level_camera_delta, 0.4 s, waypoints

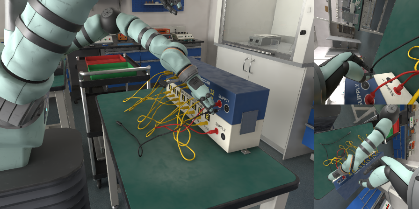R 54 6 690, 56 81 -21, -31 43 85, 9, tips 13 24 104, 13 54 105, 6 37 62. L 163 299 654, 50 85 14, -33 4 94, 1, tips 12 -30 104, 13 -50 106, 6 -38 53. Base. Camera 458, 0 39 92, 100 1 0

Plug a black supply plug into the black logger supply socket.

R500500500500500500499t500500500i500500500m500500500 L507499504499499503499t503491497i502509497m500500501 B500500500
